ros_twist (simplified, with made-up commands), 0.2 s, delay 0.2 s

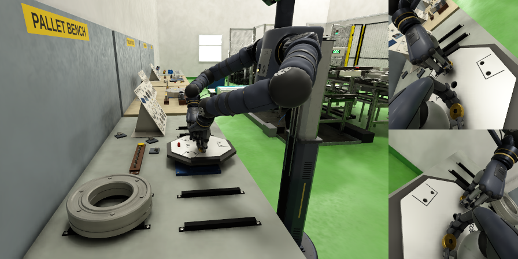R 409 11 82, 0 0 -100, -6 100 0, 23, tips 15 27 124, 24 64 125, 6 65 125, -10 41 57, -22 41 51. L 402 152 82, 1 1 -100, -22 98 1, 23, tips 16 -28 124, 24 -66 125, 6 -66 125, -10 -43 56, -22 -42 51. Base. Camera 496 1029 463, -6 -94 -32, -100 7 0

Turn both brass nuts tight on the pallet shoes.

right_twist: {linear: {x: 0.000, y: 0.002, z: -0.005}, angular: {x: 0.00, y: 0.00, z: -1.70}}
right_gripper: {position: 0.008}
right_thumb: {thumb_x: 0.001, thumb_y: 0.006, thumb_z: 0.000}
right_index: {index_x: 0.000, index_y: 0.000, index_z: 0.000}
right_middle: {middle_x: 0.000, middle_y: 0.000, middle_z: 0.000}
right_ring: {ring_x: -0.002, ring_y: 0.007, ring_z: -0.002}
right_little: {little_x: 0.000, little_y: 0.000, little_z: 0.000}
left_twist: {linear: {x: -0.003, y: 0.000, z: 0.002}, angular: {x: 0.01, y: -0.02, z: -1.77}}
left_gripper: {position: 0.008}
left_thumb: {thumb_x: 0.000, thumb_y: 0.000, thumb_z: 0.000}
left_index: {index_x: 0.000, index_y: 0.000, index_z: 0.000}
left_middle: {middle_x: 0.000, middle_y: 0.000, middle_z: 0.000}
left_ring: {ring_x: 0.000, ring_y: 0.000, ring_z: 0.000}
left_little: {little_x: 0.000, little_y: 0.000, little_z: 0.000}
cmd_vel: {linear: {x: 0.000, y: 0.000}, angular: {z: 0.00}}
